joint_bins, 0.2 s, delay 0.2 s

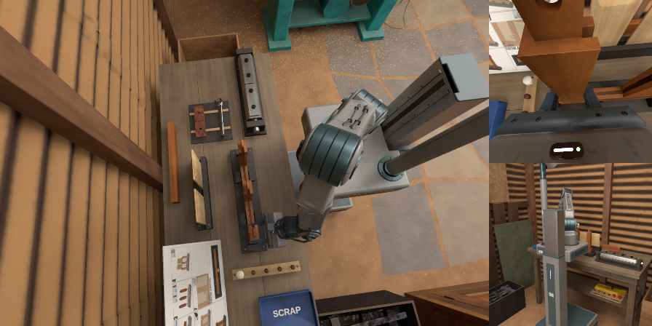R joints -38 44 20 131 -117 54 163, 424 300 136, 72 0 -70, 0 -100 0, 45. Torso joints 608. Base. Camera 457 318 1072, -4 -29 -96, -99 13 0

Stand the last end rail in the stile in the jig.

129 128 128 128 127 128 129 143 128 128 128 128
